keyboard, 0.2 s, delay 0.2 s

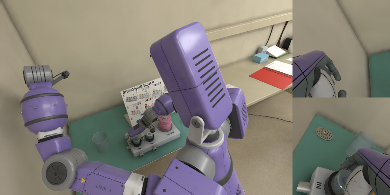R -115 833 637, 2 100 1, -100 2 -10, 52, tips 14 14 125, 24 80 125, 6 80 125, -10 42 56. L -426 425 510, 0 100 1, 82 0 -57, 12, tips 17 -28 106, 17 -66 108, 6 -43 74, -10 -41 66. Base. Camera 910, -4 61 79, 100 7 0

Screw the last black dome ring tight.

R> s1 e21 x15
